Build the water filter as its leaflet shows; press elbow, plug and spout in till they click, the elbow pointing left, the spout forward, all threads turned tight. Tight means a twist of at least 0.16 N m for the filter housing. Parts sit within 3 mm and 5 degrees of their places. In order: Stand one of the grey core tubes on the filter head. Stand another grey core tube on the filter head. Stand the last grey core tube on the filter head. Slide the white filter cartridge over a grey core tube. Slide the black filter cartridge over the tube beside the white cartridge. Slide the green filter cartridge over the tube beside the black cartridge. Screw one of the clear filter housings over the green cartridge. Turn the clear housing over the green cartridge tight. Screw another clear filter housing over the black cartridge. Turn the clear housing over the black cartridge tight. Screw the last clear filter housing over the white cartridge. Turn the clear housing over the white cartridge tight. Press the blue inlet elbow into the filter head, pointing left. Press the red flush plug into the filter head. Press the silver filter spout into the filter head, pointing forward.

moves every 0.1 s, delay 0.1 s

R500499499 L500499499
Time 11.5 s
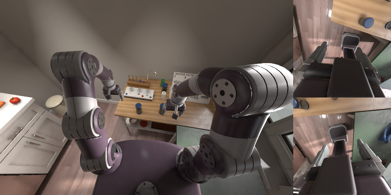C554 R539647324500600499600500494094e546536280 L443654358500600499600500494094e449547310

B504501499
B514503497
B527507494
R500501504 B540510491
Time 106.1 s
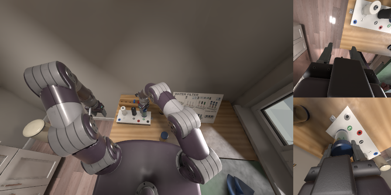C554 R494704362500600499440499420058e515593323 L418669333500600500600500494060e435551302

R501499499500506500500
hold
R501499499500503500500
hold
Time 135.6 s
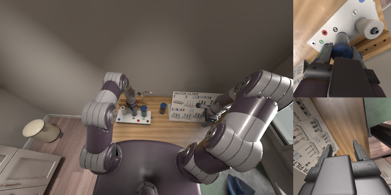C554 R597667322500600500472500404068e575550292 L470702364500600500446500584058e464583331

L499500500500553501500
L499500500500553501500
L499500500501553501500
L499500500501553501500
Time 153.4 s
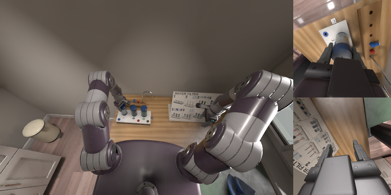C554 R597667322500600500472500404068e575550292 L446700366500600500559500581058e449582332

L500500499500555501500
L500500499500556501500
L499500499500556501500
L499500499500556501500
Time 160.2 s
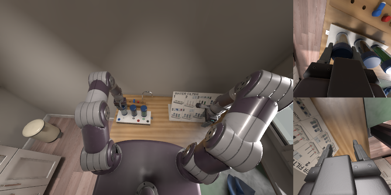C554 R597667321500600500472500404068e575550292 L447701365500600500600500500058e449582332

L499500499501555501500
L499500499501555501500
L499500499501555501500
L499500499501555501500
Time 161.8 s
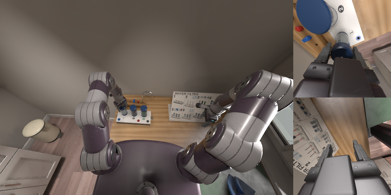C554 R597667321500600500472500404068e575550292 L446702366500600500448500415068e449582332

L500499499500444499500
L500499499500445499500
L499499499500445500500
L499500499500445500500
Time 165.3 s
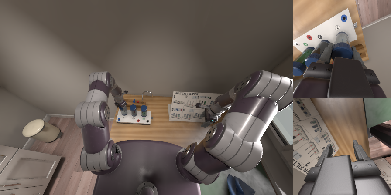C554 R597667322500600500472500404068e575550292 L446702366500600500437500578058e449583332

L499500499500555500500
L499500499500555501500
L499500499500556501500
L499500499500556501500
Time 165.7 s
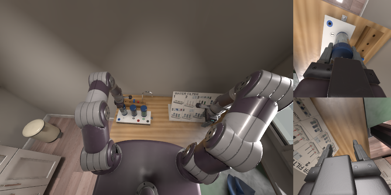C554 R597667322500600500472500404068e575550292 L446702366501600500514500599058e449583332

L499500499500555501500
L499500499501555501500
L499500499501556501500
L499500499500555501500
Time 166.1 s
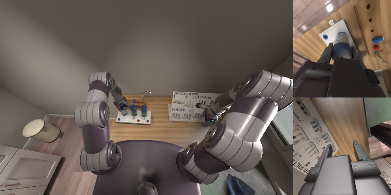C554 R597667321500600500472500404068e575550292 L446702365501600500576500566058e449583332

L499500499500555501500
L499500499500556501500
L499500499501556501500
L499500499501555501500
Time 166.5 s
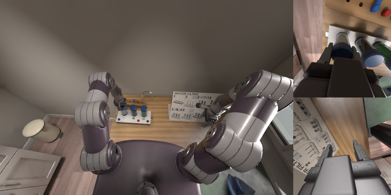C554 R597667322500600500472500404068e575550292 L447702366501600500599499489058e449583332

L499500500501555501500
L499500500501555501500
L499500500501555501500
L499500500501556501500
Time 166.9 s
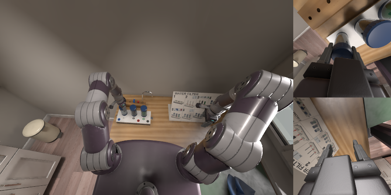C554 R597667322500600500472500404068e575550292 L447702366501600499561499420058e448583332

L499500500501556501500
L499500500502555501500
L499500500502555501500
L499500500502555500500
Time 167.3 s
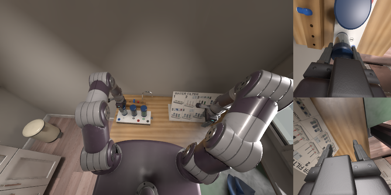C554 R597667322500600500472500404068e575550292 L446702366500600499483499401058e449583332

L499500500501555500500
L500500500501555500500
L500500500501548500510
L500500500501510500500
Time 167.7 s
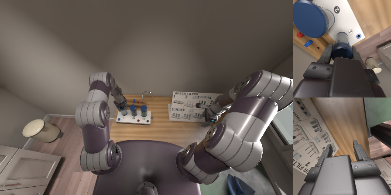C554 R597667322500600500472500404068e575550292 L446702366500600499417499444058e449583332

L500499499501469499500
L499499498501448499500
L499499499501444500500
L500499499500444500500
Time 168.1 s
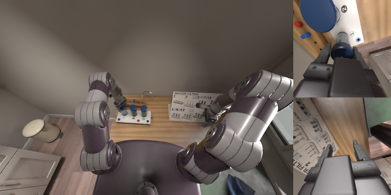C554 R597667321500600500472500404068e575550292 L446702366500600500457500410068e449583332

L500499499500445499500
L500499499500445499500
L500500499500445499500
L500499499500445500500
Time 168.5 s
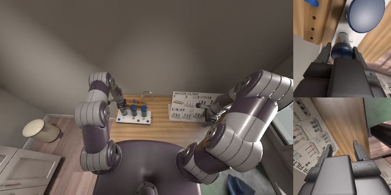C554 R597667322500600500472500404068e575550292 L447702366500600500526500403068e449583332

L499499499499445500500
L499499499500445499500
L500500499500445499500
L500499499500444499500
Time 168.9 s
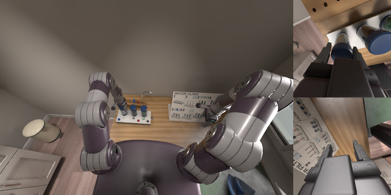C554 R597667322500600500472500404068e575550292 L446702366500600500588500453068e449583332

L500499499500445500500
L499499499500445500500
L500499499500445499500
L500499499500444499500
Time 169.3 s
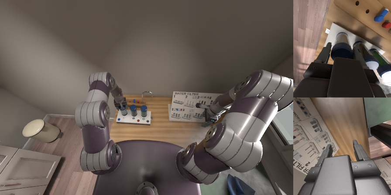C554 R597667322500600500472500404068e575550292 L446702366500600500595500532068e449583332

L500499499500445500500
L499500499500445500500
L499500499501445499500
L500499499501445499500
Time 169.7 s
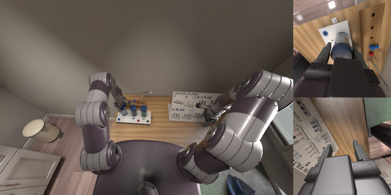C554 R597667322500600500472500404068e575550292 L446702366500600500541500591068e449583332

L500499499500445500500
L500499499500445500500
L500499499500444499500
L500499499500445499500
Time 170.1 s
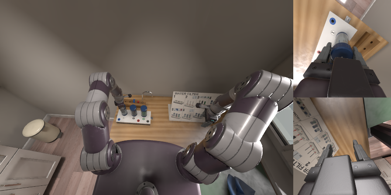C554 R597667322500600500472500404068e575550292 L447702366500600500462500592068e449583332

L499499499500449500500
L499499499500468500500
L500499500500487500500
hold
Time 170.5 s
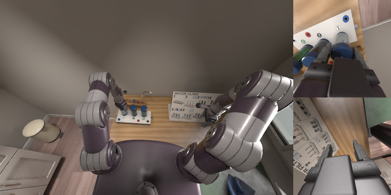C554 R597667322500600500472500404068e575550292 L446702366500600500416500554068e449583332

L500499499501501500484
hold
L499500499500500500500
hold
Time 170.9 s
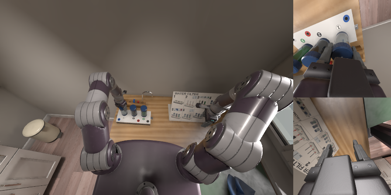C554 R597667321500600500472500404068e575550292 L446702366500600500416500555058e449583332

hold
hold
L499500499500522500490
L499500499500544500500
L499500499500553500500
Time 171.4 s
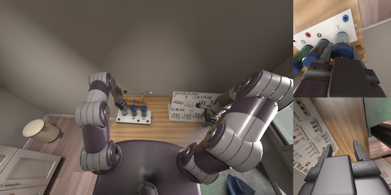C554 R597667322500600500472500404068e575550292 L446702366500600500430500571058e449583332

L499500499500554501500
L499500499500554501500
L499500499500554501500
L499500499500554501500
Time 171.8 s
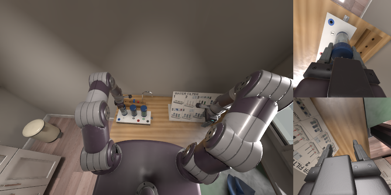C554 R597667322500600500472500404068e575550292 L447702366501600500501500600058e449583332

L499500499501554501500
L499500500501554501500
L499500500501554501500
L499500500501553501500
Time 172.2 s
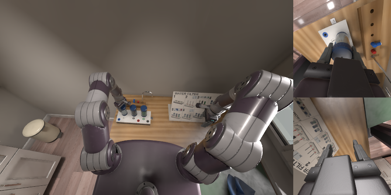C554 R597667322500600500472500404068e575550292 L447702366501600500573500569058e449583332

L499500500501553501500
L499500500501554501500
L499500500501554501500
L499500500501554501500
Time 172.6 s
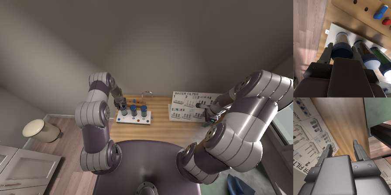C554 R597667322500600500472500404068e575550292 L447702366501600500600499497058e449584332

L499500500501553501500
L499500500501553501500
L499500500501554501500
L499500500501554501500
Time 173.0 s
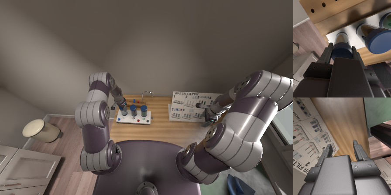C554 R597667322500600500472500404068e575550292 L446703366501600499568499427058e448584332

L499500500501551501500
L499500500501538501500
L499500500501525501500
L499500500501518501500
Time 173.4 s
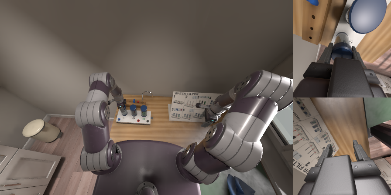C554 R597667322500600500472500404068e575550292 L446703366501600499510499401058e448584332

L499500500502516501500
L500500500502516501500
L500500500501516501500
L500500500501516500500
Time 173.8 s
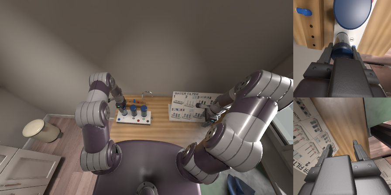C554 R597667322500600500472500404068e575550292 L446703366501600499489499401058e449584332

L500500500502516500500
L500500500502517500500
L500500500501517500500
L500500500502516500500
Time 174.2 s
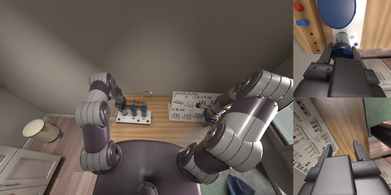C554 R597667322500600500472500404068e575550292 L446703366500600499462499408058e449584332

L500500500502515500500
L500500500501512500500
L500500500501509500500
L500500500501507500500
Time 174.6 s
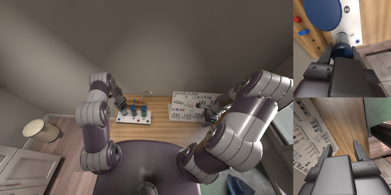C554 R597667322500600500472500404068e575550292 L446703366500600499445499417058e449584332

L500499499500498500500
hold
hold
hold
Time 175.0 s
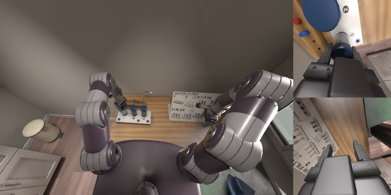C554 R597667322500600500472500404068e575550292 L447703366500600499445499417058e449584332

hold
L500499499500502500500
L500499499500505500500
L500499499500505500500
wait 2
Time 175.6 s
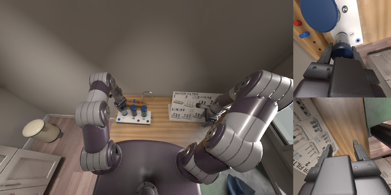C554 R597667322500600500472500404068e575550292 L447703365500600499441499419058e449584332

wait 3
L501499499
hold
hold
L500499499500500500500
hold
hold
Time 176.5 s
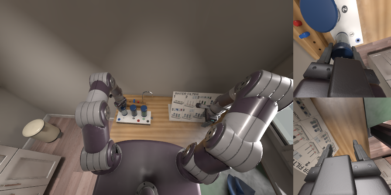C554 R597667322500600500472500404068e575550292 L447703366500600499441499419058e449584332

hold
L500499499500500500510
hold
hold
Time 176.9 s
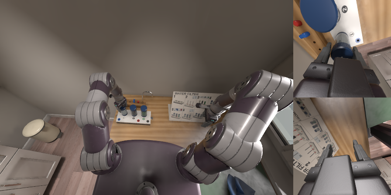C554 R597667322500600500472500404068e575550292 L447703365500600499441499419068e449584332

hold
L500494499500501500500
L500482499
L501471499
L501467500500499499500
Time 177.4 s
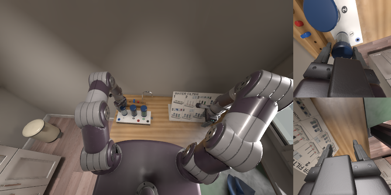C554 R597667321500600500472500404068e575550292 L447698365500600499440499420068e449578330

L504470504500496498500
L508478512499493497500
L514487522498490497500
L521494533497487496500
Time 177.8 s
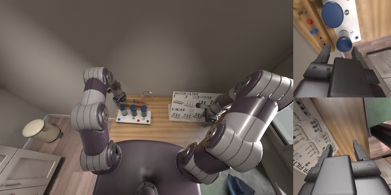C554 R597667322500600500472500404068e575550292 L449687370503600499447500415068e451574329

L526500540497484495480
L527506543498483494500
L526511541499484494500
L524515537499485494500
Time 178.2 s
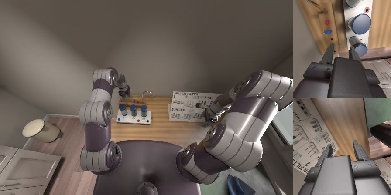C554 R597667321500600500472500404068e575550292 L460688386510599496467499405048e454587337

L519520529500486495500
L512526519501487495500
L506528510501489496500
L502527504501491496500
